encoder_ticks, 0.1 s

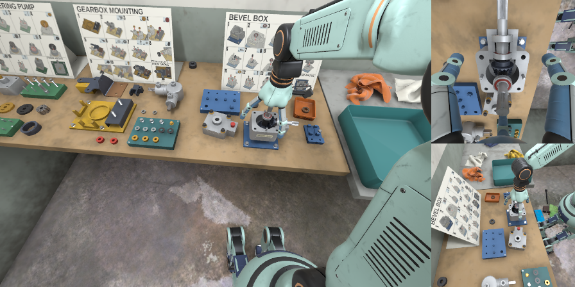R joints -4 9 102 -1 58 -139, 435 32 109, 0 0 -100, -81 58 0, 142, tips 0 -82 147, 70 40 147, -71 41 147. Torso joints 175. Camera 48 210 560, 53 0 -85, 0 -100 0
1998,2147,3212,2035,2711,462,142,0,-82,147,70,40,147,-71,41,147,175

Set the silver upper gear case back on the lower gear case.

1998,2140,3205,2035,2724,462,136,0,-74,147,65,37,147,-61,36,147,175
